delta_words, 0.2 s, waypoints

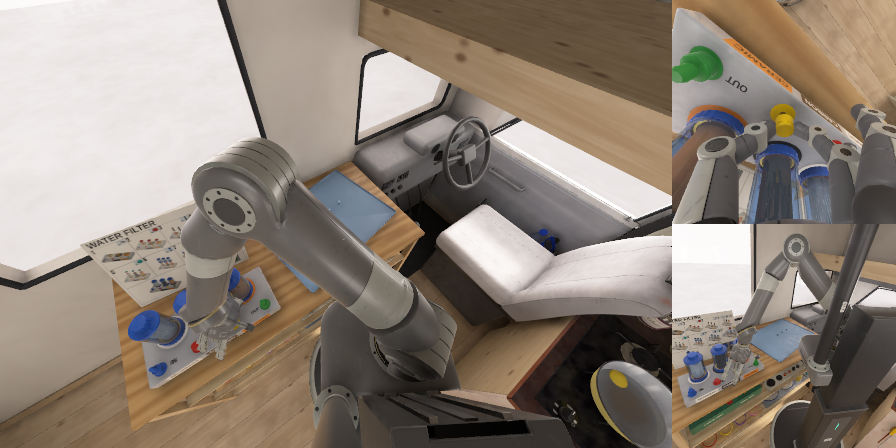R -359 815 137, -20 98 6, -33 -1 -94, 19, tips 0 -21 175, 30 96 175, 0 21 178, -30 97 175. Base. Camera 898, 0 84 55, 100 0 0

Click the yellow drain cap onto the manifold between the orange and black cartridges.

R right 2 down 10 tipaway 1 close 14t500534483i500499501m500448467r500497501 B500500500
